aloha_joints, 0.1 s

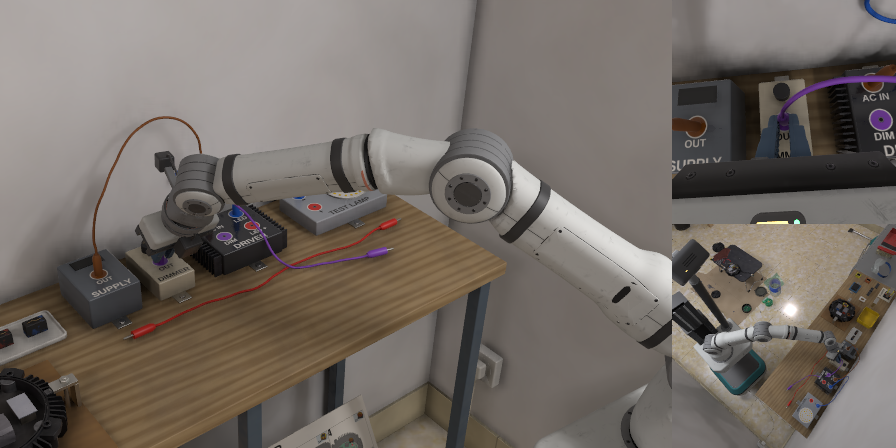R joints -44 53 55 -28 46 52, 697 505 58, 57 8 -82, 12 -99 -1, 11. Torso joints 385. Camera -402 916 850, 70 -47 -54, -54 -84 4
[-0.765, 0.922, 0.958, -0.494, 0.806, 0.911, 0.10, 0.385]

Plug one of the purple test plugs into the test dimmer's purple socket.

[-0.764, 0.919, 0.957, -0.491, 0.815, 0.904, 0.00, 0.386]
